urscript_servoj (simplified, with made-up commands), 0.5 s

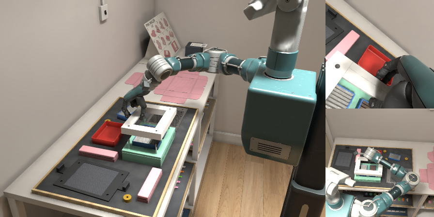R joints 77 42 -76 114 55 -84 62, 532 -59 140, -8 -1 -100, 99 14 -9, 27, tips 16 26 124, 24 69 125, 7 68 125, -10 42 56, -22 42 51. Torso joints 650. Base. Camera 21 855 743, 35 -81 -48, -91 -41 2
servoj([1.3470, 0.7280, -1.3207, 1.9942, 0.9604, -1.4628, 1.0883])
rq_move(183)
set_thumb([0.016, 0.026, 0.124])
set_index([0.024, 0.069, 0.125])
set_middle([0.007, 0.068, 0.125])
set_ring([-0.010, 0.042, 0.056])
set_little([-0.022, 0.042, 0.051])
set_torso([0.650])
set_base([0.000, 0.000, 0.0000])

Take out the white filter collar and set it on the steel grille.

servoj([1.3359, 0.9749, -1.2788, 1.9414, 1.0773, -1.3170, 0.8299])
rq_move(221)
set_thumb([0.016, 0.039, 0.121])
set_index([0.023, 0.063, 0.123])
set_middle([0.006, 0.062, 0.123])
set_ring([-0.010, 0.043, 0.056])
set_torso([0.649])
set_base([0.000, 0.000, -0.0004])
